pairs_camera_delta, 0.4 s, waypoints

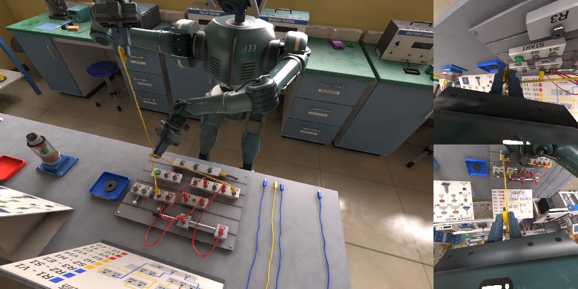R -270 -266 580, 4 99 13, 100 -5 6, 13. L -232 36 790, -52 82 23, 61 55 -57, 12. Base. Camera 710, 1 -67 -74

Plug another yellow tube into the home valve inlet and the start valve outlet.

R: position x=-7 y=+21 z=+18 rotation rx=+0.0 ry=-0.3 rz=-0.4 grip=-13 | L: position x=+1 y=-3 z=-9 rotation rx=+1.7 ry=-1.2 rz=+0.4 grip=-11 | base forward=+0 left=+0 turn_left=+0.0
